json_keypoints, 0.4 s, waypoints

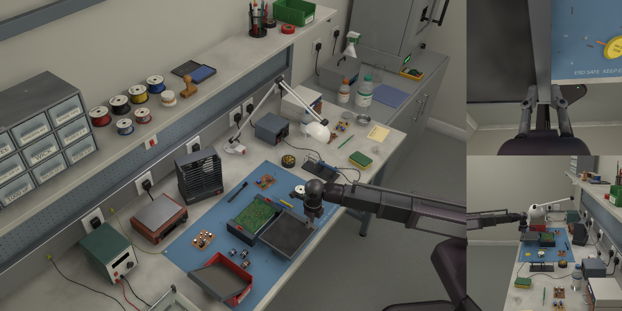R 309 605 937, 0 -1 -100, 71 -71 0, 21. Camera -672 944 2223, 74 -4 -67, -8 -100 -3
{"arm": {"points": [309.6, 606.3, 1057.3, 294.6, 619.8, 937.2, 323.7, 590.6, 937.4]}}

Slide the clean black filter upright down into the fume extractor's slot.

{"arm": {"points": [309.2, 606.5, 1155.0, 301.6, 612.9, 1034.9, 315.9, 598.5, 1035.0]}}
